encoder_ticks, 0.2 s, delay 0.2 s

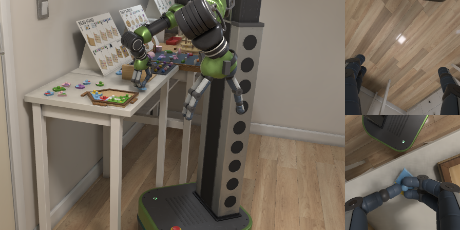R joints -16 -20 87 -13 -108 -17, 215 -208 20, -4 -3 -100, 83 55 -5, 2, tips 0 -10 129, 12 9 131, -12 9 131. L joints 56 34 60 -36 -114 -65, 341 703 241, 0 0 -100, -100 0 0, 126, tips 0 75 145, 12 -74 147, -12 -74 147. Torso joints 830. Base. Camera 831 1563 589, -38 -86 -35, -92 38 6
1869,1823,3039,1904,816,1849,2,0,-10,129,12,9,131,-12,9,131,2680,2432,2730,1643,746,1313,126,0,75,145,12,-74,147,-12,-74,147,830,0,0,2048

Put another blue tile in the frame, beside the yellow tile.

1836,1828,3083,1830,794,1736,0,0,-8,129,12,8,130,-12,8,130,2679,2433,2729,1643,746,1313,126,0,75,145,12,-74,147,-12,-74,147,830,0,0,2048
